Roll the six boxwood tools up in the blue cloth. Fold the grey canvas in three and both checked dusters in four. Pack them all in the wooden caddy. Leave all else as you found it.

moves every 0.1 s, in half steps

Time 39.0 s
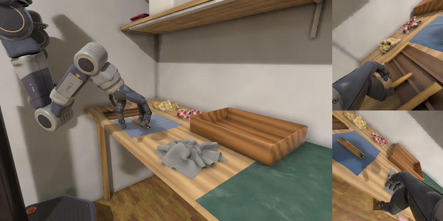C515 R476551392500600500581500559044t515518624i521576625m504576625r488577622l472579609e405548401 L425569530516599499411514457024t515472624i524434625m507434626r490460566l479461560e339550473

L498522499
L500518500
L500514500
hold
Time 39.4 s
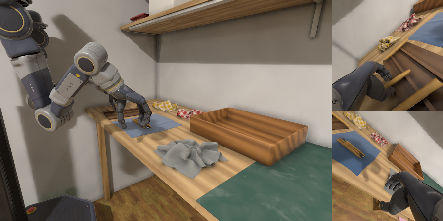C515 R476551392500600500581500559044t515518624i521576625m504576625r488577622l472579609e405548401 L425573530516599499411514457024t515473624i524434625m507434626r490460566l479461560e338550472

hold
hold
Lt500497500i500503500m500505499
Lt500496500i500504500m500506499
Li500504500m500506500
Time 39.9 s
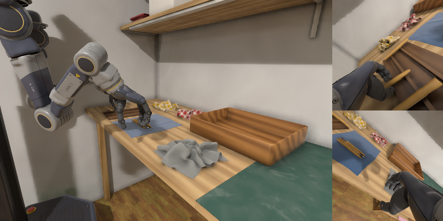C515 R476551392500600500581500559044t515518624i521576625m504576625r488577622l472579609e405548401 L425573530516599499411514457021t515472624i524435625m507436625r490460566l479461560e338550472

Lt500496500i500504500m500504500
Lt500496500i500504500m500504500
Li500504500m500505500
Lt499500500i500504500m499500500
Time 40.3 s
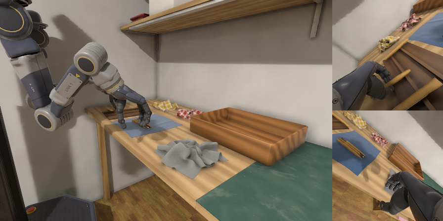C515 R476551392500600500581500559044t515518624i521576625m504576625r488577622l472579609e405548401 L425573530516599499411514457013t516468625i524440625m507441625r490460566l479461560e338550472

Li500505500
Lt500497499i499500500m500502499
Lt500491498i499502499m500506498r500500499l500500499
Lt501486496i498504498m500508497r500500497l500500497
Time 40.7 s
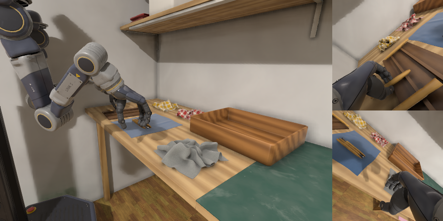C515 R476551392500600500581500559044t515518624i521576625m504576625r488577622l472579609e405548401 L425573530516599499411514457012t515468624i524442626m506442625r490460566l479461560e338550472

Lt501484495i499507497m499508497
Lr500500497
Li499506498r500500497l501499498
Ll501499498
